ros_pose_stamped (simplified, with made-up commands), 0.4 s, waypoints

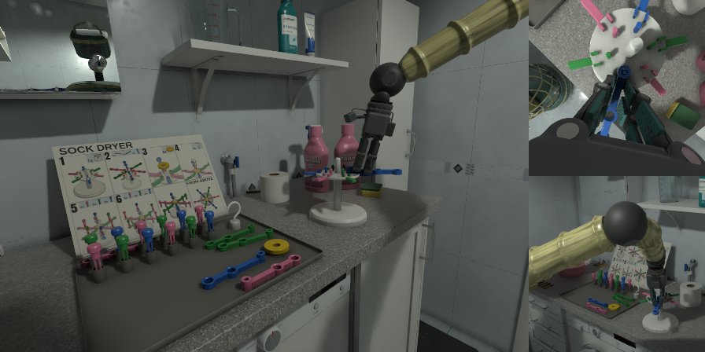R 663 -477 162, 20 10 -97, 46 -89 1, 18. Base. Camera 326 224 307, 71 -67 -22, -69 -72 -5
pose: {position: {x: 0.6633, y: -0.4774, z: 0.1616}, orientation: {x: -0.965, y: -0.235, z: -0.112, w: 0.024}}
gripper: {position: 0.0185}
base: {forward: 0.0000, left: 0.0000, turn_left: 0.000}

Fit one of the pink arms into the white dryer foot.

pose: {position: {x: 0.6625, y: -0.4544, z: 0.1883}, orientation: {x: -0.964, y: -0.237, z: -0.116, w: 0.023}}
gripper: {position: 0.0183}
base: {forward: 0.0004, left: 0.0000, turn_left: 0.000}
